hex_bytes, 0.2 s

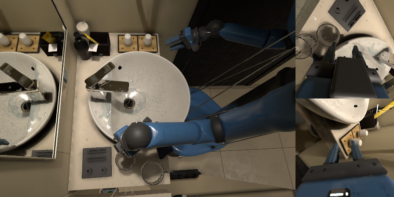R 181 830 567, -81 59 -4, -58 -80 15, 38. L -40 764 67, -25 97 -2, -58 -13 80, 53. Camera 909, 7 95 32, 100 -8 0

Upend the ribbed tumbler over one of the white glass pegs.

8008008008008008009748E476C8098537B27236E6
